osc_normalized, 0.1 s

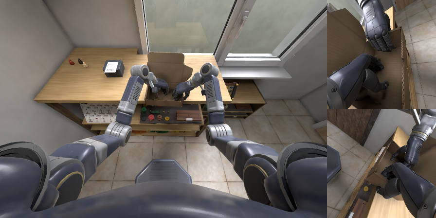R 522 -109 818, 0 0 -100, 3 100 0, 22, tips 15 32 123, 21 69 125, 4 69 124, -12 68 121, -27 69 110. L 558 14 819, -2 4 -100, -47 88 5, 41, tips 15 -19 124, 20 -74 126, 4 -75 125, -13 -76 122, -27 -77 109. Base. Head 0 58. Camera 99 -1 1377, 53 0 -85, 0 -100 0

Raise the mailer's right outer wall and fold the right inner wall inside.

[0.000, 0.000, 0.000, 0.000, 0.000, 0.000, 0.89, -0.002, 0.007, -0.002, 0.004, -0.012, -0.003, 0.000, -0.006, 0.000, 0.000, 0.000, 0.000, 0.000, -0.007, 0.000, 0.000, 0.000, 0.000, 0.000, 0.000, 0.000, 0.01, 0.000, 0.000, 0.000, 0.000, 0.000, 0.000, 0.000, 0.000, 0.000, 0.000, 0.000, 0.000, 0.000, 0.000, 0.000, 0.000, 0.000, 0.000, 0.000, 0.000]
